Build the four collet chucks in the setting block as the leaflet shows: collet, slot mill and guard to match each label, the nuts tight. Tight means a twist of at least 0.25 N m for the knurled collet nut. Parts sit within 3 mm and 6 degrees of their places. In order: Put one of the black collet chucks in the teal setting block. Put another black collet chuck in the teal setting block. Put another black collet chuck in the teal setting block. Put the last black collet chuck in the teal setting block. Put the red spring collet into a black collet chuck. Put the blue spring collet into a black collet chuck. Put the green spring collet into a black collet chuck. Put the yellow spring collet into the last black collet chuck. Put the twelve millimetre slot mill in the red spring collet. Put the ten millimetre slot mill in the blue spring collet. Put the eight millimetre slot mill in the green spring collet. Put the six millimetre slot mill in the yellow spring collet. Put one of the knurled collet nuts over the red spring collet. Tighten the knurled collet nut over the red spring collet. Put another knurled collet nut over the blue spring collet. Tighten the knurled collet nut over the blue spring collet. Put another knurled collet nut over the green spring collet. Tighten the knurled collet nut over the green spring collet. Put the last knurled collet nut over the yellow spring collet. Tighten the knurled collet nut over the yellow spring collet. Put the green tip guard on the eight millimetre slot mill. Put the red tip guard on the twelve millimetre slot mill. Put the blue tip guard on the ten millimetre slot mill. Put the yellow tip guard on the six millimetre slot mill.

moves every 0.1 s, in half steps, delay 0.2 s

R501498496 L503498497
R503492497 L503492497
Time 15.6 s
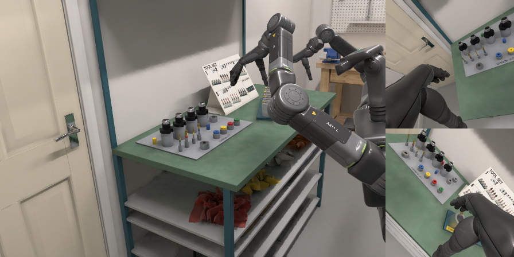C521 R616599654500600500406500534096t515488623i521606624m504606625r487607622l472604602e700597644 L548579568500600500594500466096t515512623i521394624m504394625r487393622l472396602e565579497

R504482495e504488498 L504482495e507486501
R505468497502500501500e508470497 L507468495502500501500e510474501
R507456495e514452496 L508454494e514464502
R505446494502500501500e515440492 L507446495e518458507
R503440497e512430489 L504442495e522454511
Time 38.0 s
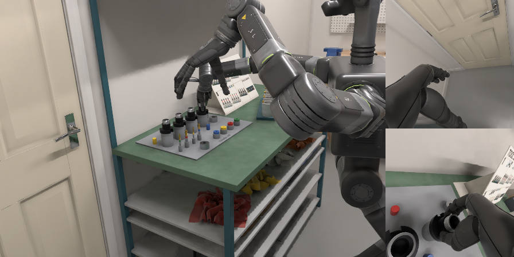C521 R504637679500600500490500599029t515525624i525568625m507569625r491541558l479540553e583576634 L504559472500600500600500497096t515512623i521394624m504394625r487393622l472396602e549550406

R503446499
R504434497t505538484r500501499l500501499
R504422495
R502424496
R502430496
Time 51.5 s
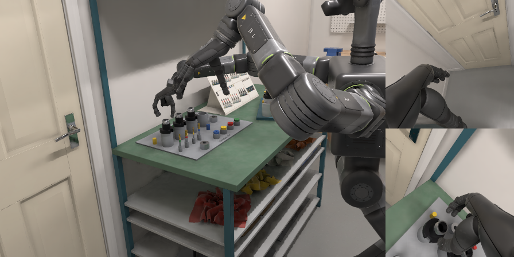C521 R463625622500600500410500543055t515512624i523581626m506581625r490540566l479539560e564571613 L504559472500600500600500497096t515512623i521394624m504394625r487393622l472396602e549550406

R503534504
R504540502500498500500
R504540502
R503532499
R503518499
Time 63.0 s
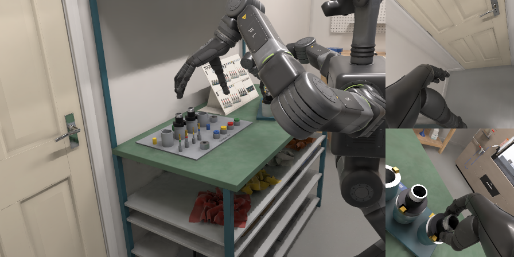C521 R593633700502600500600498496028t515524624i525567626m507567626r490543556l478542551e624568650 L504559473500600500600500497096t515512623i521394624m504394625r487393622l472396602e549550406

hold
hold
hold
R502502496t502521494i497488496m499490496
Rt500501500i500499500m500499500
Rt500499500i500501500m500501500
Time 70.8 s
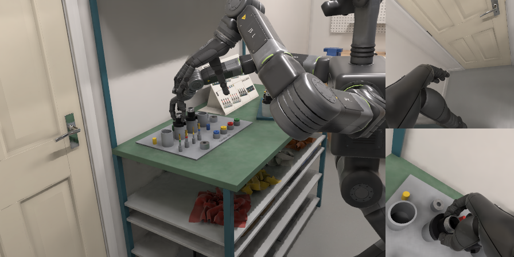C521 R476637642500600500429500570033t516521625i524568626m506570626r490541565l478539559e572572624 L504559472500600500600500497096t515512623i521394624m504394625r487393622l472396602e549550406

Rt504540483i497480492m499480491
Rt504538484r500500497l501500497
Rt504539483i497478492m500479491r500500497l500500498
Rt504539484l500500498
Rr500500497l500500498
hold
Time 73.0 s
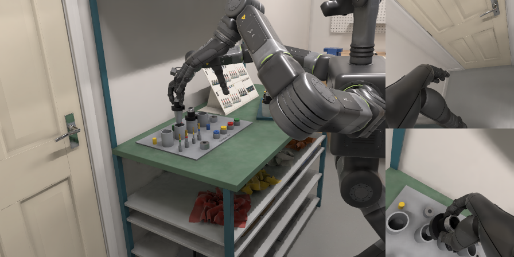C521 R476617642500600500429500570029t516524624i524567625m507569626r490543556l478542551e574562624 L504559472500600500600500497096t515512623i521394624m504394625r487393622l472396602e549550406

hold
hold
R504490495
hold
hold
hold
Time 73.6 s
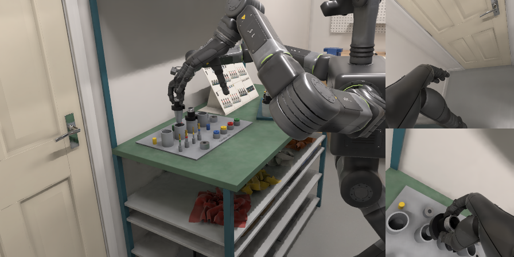C521 R476617642500600500429500570029t516524624i524567625m507569626r490543556l478542551e574562624 L504559472500600500600500497096t515512623i521394624m504394625r487393622l472396602e549550406

R504470500500502500500
R506450501
R514422502499506502500
R527412508500508500500
R552414522500512500500e539454521
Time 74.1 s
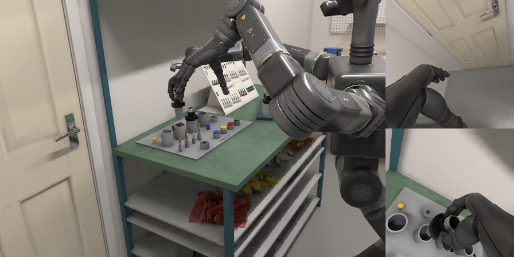C521 R477610642500600500430500571029t516524624i524567625m507569626r490543556l478542551e575559624 L503559472500600500600500497096t515512623i521394624m504394625r487393622l472396602e549550406

R574436535500514500500e557460538
R591468547500516500500e571476551
R596496550500516500500e576492554
R596520550501516498500e577508552
R593526546501514498500e575512547
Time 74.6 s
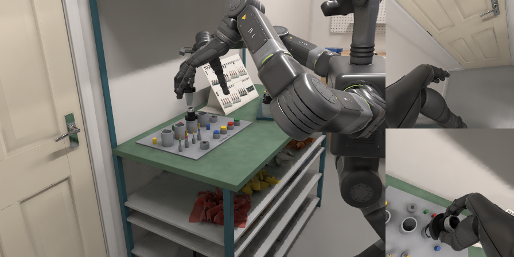C521 R495600651500600500439500579029t516524624i524566625m507569626r490543556l478542551e590552635 L504559472500600500600500497096t515512623i521394624m504394625r487393622l472396602e549550406

R591528545500514500500e578512541
R592528544500516500500
R589532542498514499500
R581534538498512499500
R562536529500508500500
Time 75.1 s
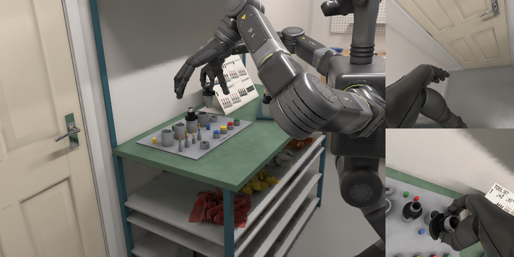C521 R515608662500600500449499586028t516524624i524566625m507569626r490543556l478542551e606555644 L504559473500600500600500497096t515512623i521394624m504394625r487393622l472396602e549550406

R542536518501506498500
R522524506
R507510499
R502496496
hold
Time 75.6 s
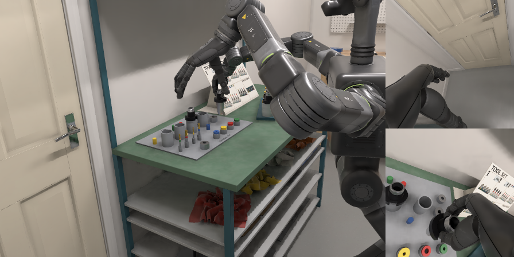C521 R527619669500600500454500589028t516524624i524566625m507569626r490543556l478542551e617561648 L504559473500600500600500497096t515512623i521394624m504394625r487393622l472396602e549550406

hold
hold
hold
hold
hold
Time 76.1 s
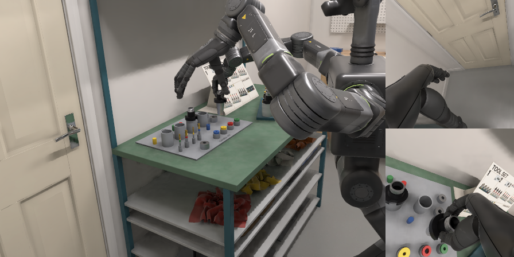C521 R527619669501600500454500589028t516524624i524566625m507569626r490543556l478542551e618561648 L504559473500600500600500497096t515512623i521394624m504394625r487393622l472396602e549550406

R501488494
R501488494t505539483i497479493m498478490
hold
hold
hold
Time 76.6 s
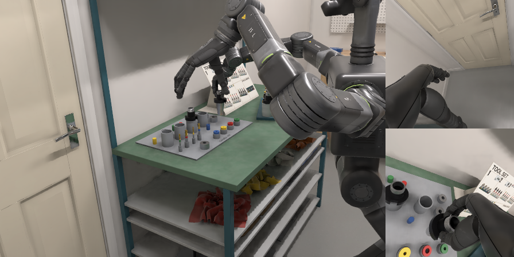C521 R527619668501600500454500589028t516524624i525566625m506568626r490543556l478542551e617561648 L504559473500600500600500497096t515512623i521394624m504394625r487393622l472396602e549550406

B498496502
B493487507
B487474515
B481462523
R511492510499502502500 B476452528
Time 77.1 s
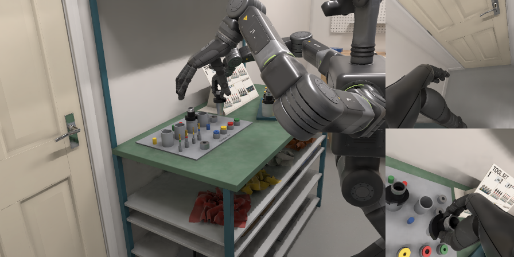C521 R526619669501600500453500588028t517524624i525566626m506568626r490543556l478542551e618561650 L506560472501600500600499499096t515512623i521394624m504394625r487393622l472396602e551550407

B474448530
Rt502540483m500480491 B474448530
B476451529
B480459524
B485470517
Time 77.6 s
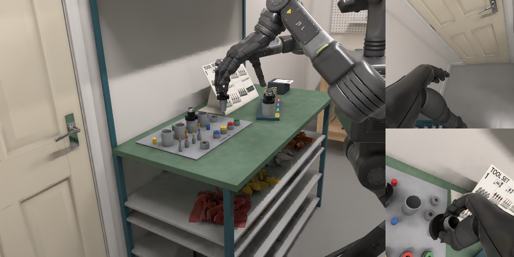C521 R531619682500600500444500583028t517524624i525566626m506568626r490543556l478542551e623561670 L532559485500600499600500509096t515512623i521394624m504394625r487393622l472396602e580550421

B492483510
hold
hold
hold
hold
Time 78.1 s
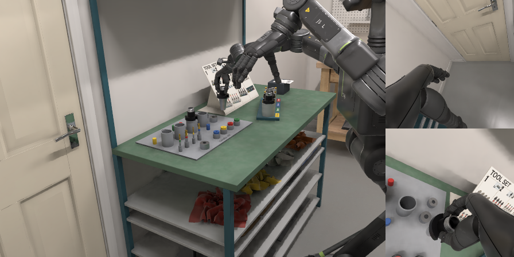C521 R531619686500600500441500580028t516524624i525566626m507568626r490543556l478542551e623561681 L541559489500600500599500514096t515512623i521394624m504394625r487393622l472396602e596551430

hold
hold
hold
hold
hold
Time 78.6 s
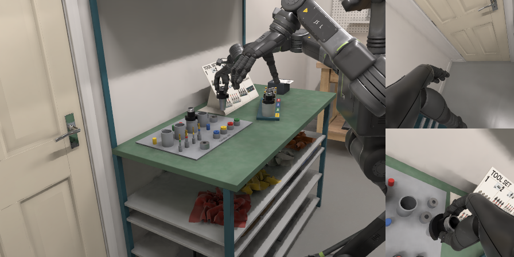C521 R531619686500600500441500581028t516524624i525566626m507568626r490543556l478542551e624561681 L540559489500600499599500514096t515512623i521394624m504394625r487393622l472396602e595550430

hold
hold
R506476502
R509462504
R513442506500502500500
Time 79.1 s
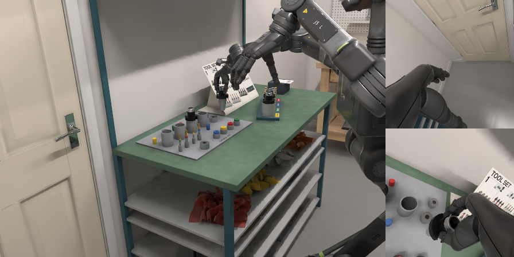C521 R531619685500600500441500580028t516524624i525566626m507568626r490543556l478542551e623561681 L540559489500600500599500514096t515512623i521394624m504394625r487393622l472396602e596550430

R515432506500504500500
R515434506
R514444505500502500500
R511460502500502500500
R506472502
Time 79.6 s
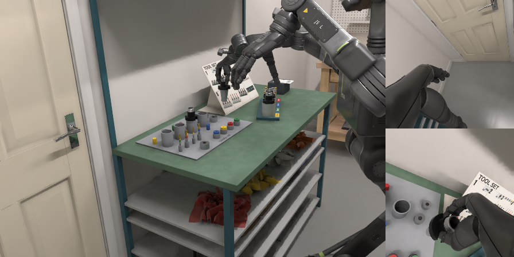C521 R534607688500600500442500582028t516524624i525566626m507568626r490543556l478542551e626559681 L540559489500600500599500514096t515512623i521394624m504394625r487393622l472396602e596550430

hold
hold
Rt504540483m499478490
hold
hold
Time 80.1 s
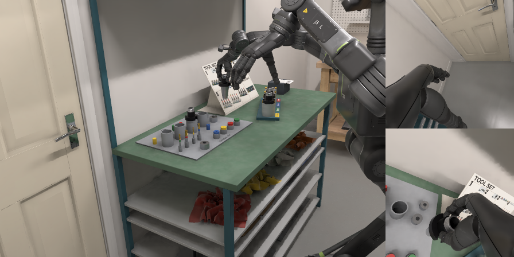C521 R534604689500600500443501582028t516524624i525566626m507568626r490543556l478542551e627558681 L540559489500600500599500514096t515512623i521394624m504394625r487393622l472396602e596550430

R502488497 B499498500
B495491499
B488482497
B482472495
B477463494
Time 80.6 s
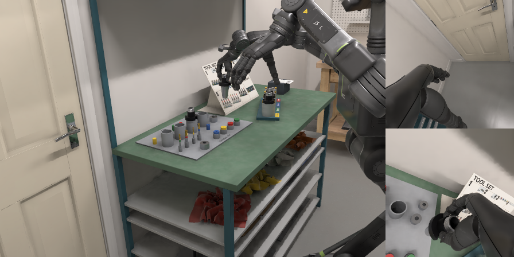C521 R535604690501600500443500582028t516524624i526566626m508568626r490543556l478542551e628558683 L541560490500600500599500513096t515512623i521394624m504394625r487393622l472396602e596550432

B473457493
B468451492
B466446491
B465444491
B464443491
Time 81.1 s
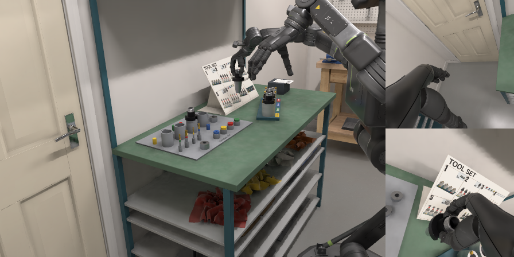C521 R556604714500600500445500584028t516524624i526566626m508568626r490543556l478542551e647558702 L557559514500600500599500511096t515512623i521394624m504394625r487393622l472396602e609550451

B464444491
B466446491
B468450491
R500488493t505540483 B472456493
B476463494
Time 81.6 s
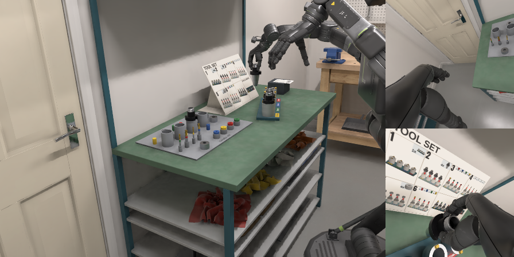C521 R585604745500600500448500585028t516524624i526566626m508568626r490543556l478542551e674558729 L578559545500600500600500508096t515512623i521394624m504394625r487393622l472396602e628550480

B482471495
B488480497
B494489499
hold
hold
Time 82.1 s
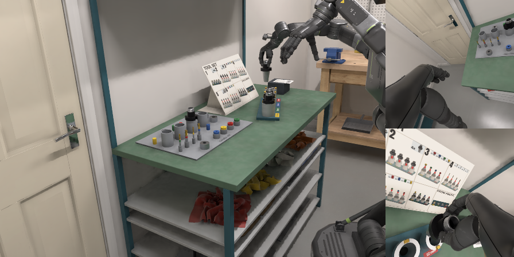C521 R601604761500600500450500586028t517524624i526566626m508568626r490543556l478542551e692558746 L591559561500600500600500506096t515512623i521394624m504394625r487393622l472396602e641550497

hold
hold
hold
hold
hold
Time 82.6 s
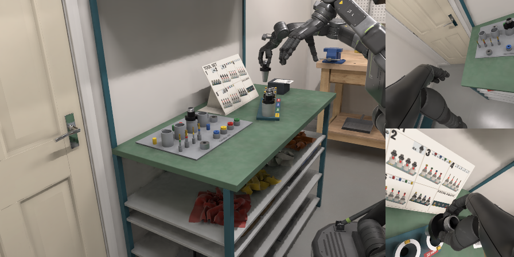C521 R599604760500600500449500586028t517524624i526566626m508568626r490543556l478542551e692558746 L589559560500600500600500506096t515512623i521394624m504394625r487393622l472396602e640550498

hold
hold
hold
hold
E510498
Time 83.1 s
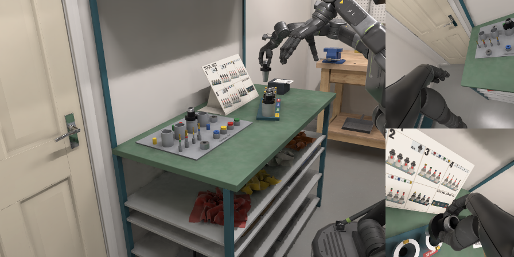C521 R600604760500600500450500586028t517524624i526566626m508568626r490543556l478542551e692558746 L590559561500600500600500506096t515512623i521394624m504394625r487393622l472396602e640550498

E536495
E569491
E597488
E609486
E601487
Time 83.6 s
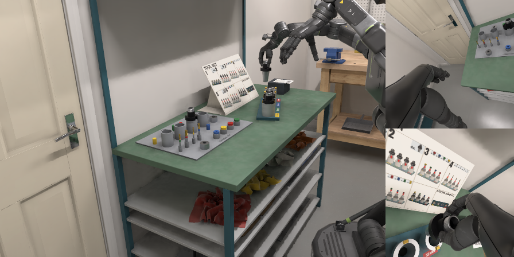C521 R600604760500600500450500586028t517524624i526566626m508568626r490543556l478542551e692558746 L590559561500600500600500506096t515512623i521394624m504394625r487393622l472396602e640550498

E573491
hold
hold
hold
hold
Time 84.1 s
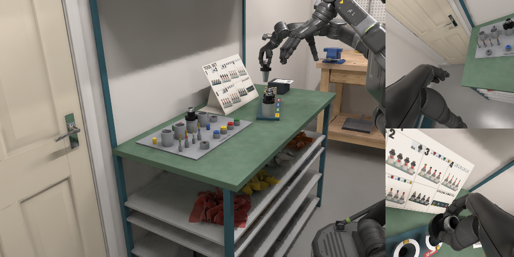C521 R600604760500600500450500586028t517524624i526566626m508568626r490543556l478542551e692558746 L590559561500600500600500506096t515512623i521394624m504394625r487393622l472396602e640550498

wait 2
R503490496500498500500
R512494501500488500500
R520500504502476499500
R523502507502466499500
R521500508503464501500
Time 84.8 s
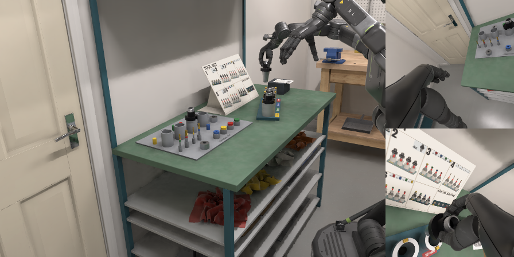C521 R601605761501600500445501584028t517524624i526566626m508568626r490543556l478542551e693558746 L590559561500600500600500506096t515512623i521394624m504394625r487393622l472396602e640550498

R519498507501462502500
R518498505500462500500
R519498502500462500500
R520500504503462501500
R522502505503464501500
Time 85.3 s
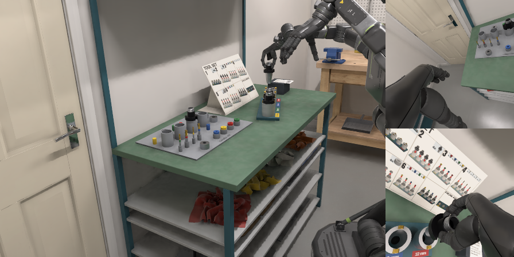C521 R605608763501600501422500562028t517524624i526566626m508568626r490543556l478542551e703564749 L590559561500600500600500506096t515512623i521394624m504394625r487393622l472396602e640550498

R521502508500466500500t505540483m497478489
R518502505500476500500
R510502502
hold
R502492495
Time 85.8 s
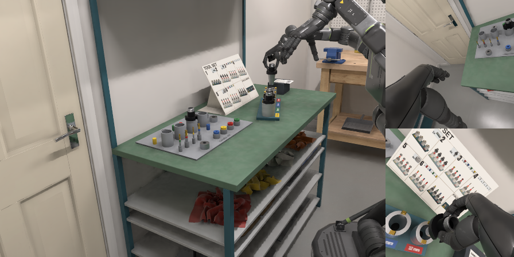C521 R610611766500600502408499539028t519524625i525566626m506567625r490543556l478542551e710568750 L590559561500600500600500506096t515512623i521394624m504394625r487393622l472396602e640550498

hold
hold
Rt501540483
R501494497500498500500
R497502499500496500500
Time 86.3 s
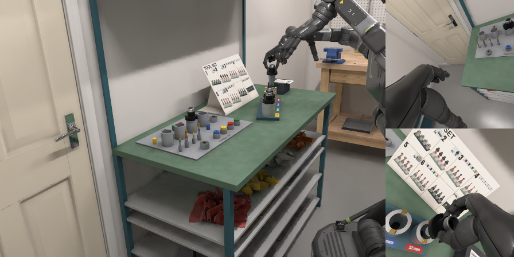C521 R610611766500600502408499539028t520524625i525566626m506567625r490543556l478542551e711569750 L590559561500600500600500506096t515512623i521394624m504394625r487393622l472396602e640550498

R496512500500494500500
R497518499500492500500
R500532496500490500500t500540483m500480490
R503548496501486502500
R503558496500486500500
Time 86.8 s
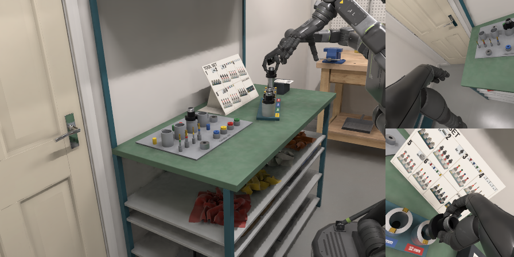C521 R609616766501600502406500535028t519524625i525566626m506567625r490543556l478542551e710569750 L590559561500600500600500506096t515512623i521394624m504394625r487393622l472396602e640550498

R504552498
R501536497
R500522496
R500512496501500502500
R503506496
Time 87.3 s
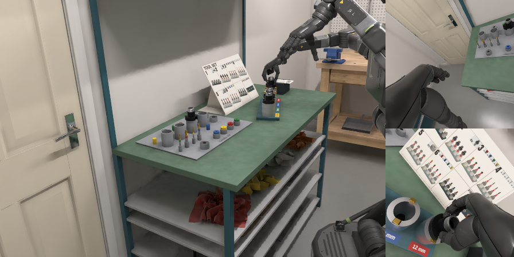C521 R609631766501600502404500528028t516524624i525566626m508568626r490543556l478542551e710572750 L590559561500600500600500506096t515512623i521394624m504394625r487393622l472396602e640550498

R505508496
hold
R504508498
hold
hold
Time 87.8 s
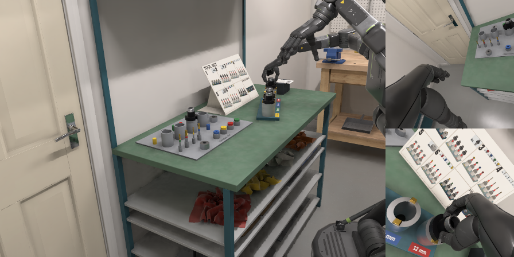C521 R609631766499600502404499528028t516524624i525566626m508568626r490543556l478542551e709572750 L590559561500600500600500506096t515512623i521394624m504394625r487393622l472396602e640550498

R503496496
R503482496
R503470496
R501458497t505540483e507490497
R500450496e504490500
R502450495501500502500e504490498
